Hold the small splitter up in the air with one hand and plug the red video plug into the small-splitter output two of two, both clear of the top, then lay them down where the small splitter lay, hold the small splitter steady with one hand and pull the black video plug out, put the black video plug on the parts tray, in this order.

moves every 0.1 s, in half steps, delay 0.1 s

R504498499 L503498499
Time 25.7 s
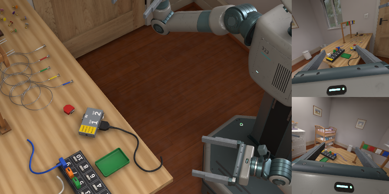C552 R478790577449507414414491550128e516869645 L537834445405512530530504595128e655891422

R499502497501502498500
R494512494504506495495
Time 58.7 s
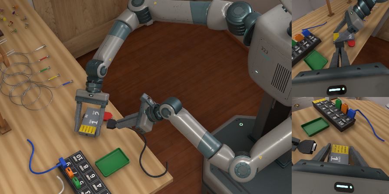C552 R433899510484570430403500523081e490833626 L466886510424563515519500598009e583871455

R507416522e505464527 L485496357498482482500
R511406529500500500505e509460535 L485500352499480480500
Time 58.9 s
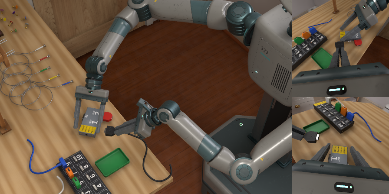C552 R433894511484570430403500523084e490831628 L464885499427567511514499599009e583868451

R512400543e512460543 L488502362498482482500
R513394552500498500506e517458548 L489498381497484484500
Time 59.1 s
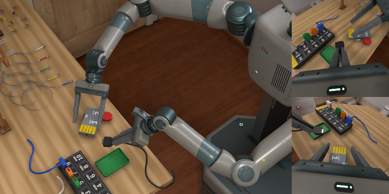C552 R434887513484570430403500523090e491828630 L463885487430571507509499600009e583864447

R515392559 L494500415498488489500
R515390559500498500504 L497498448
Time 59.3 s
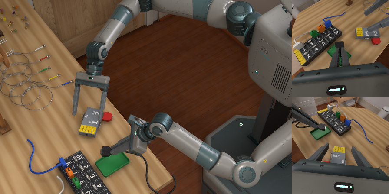C552 R435878518484570430403500523096e492824635 L462886478433574504505499600009e582861445

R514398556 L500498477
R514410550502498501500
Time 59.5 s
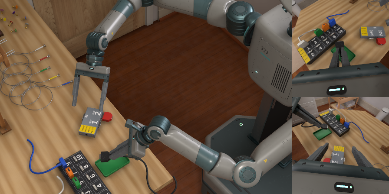C552 R436870522484570430403500522100e494821639 L461886474434575502503499600009e582859443

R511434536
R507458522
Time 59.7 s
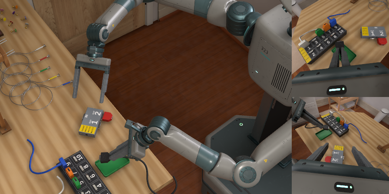C552 R437863526484570430402499522100e496819643 L461886473434575502503500600009e582859443

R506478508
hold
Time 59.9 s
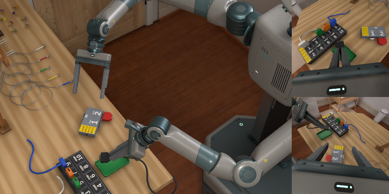C552 R437860528484570431402499522100e497817644 L461886474434575502503500600009e582859443

hold
hold
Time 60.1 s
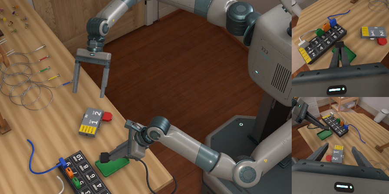C552 R437859528484570431402499522100e497817645 L461886473434575502503500600009e582859443

hold
L503508499498500499500
L503518499499500497500
R502498501 L502538501499500496500
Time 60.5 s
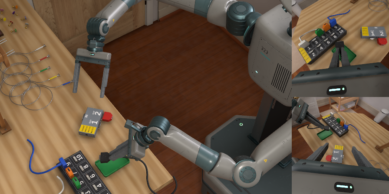C552 R437859528484570431402499522100e497817645 L461886474434575502503500600009e582859443

L502548501500500494500
L504552501
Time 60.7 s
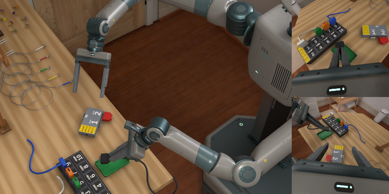C552 R437859528484570431402499522100e497817645 L461888473435576502503500600009e582859444

L504546499
L504534499
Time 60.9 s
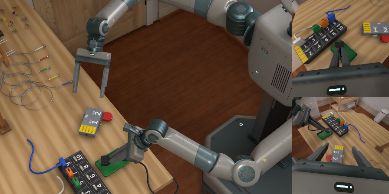C552 R437859528484570431402499522100e497817645 L461893474437577502503500600009e582861445

L503524499
L503512499
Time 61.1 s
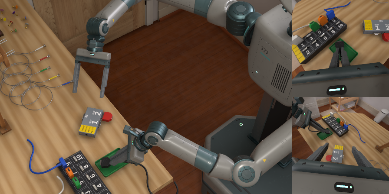C552 R437859528484570431402499522100e497817645 L461896474437578502503500600009e583862445

hold
hold
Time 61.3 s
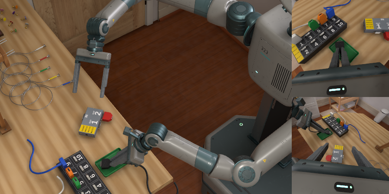C552 R437859528484570431402499522100e497817645 L461898474437578502503500600009e583863446

hold
L503498499500500500512
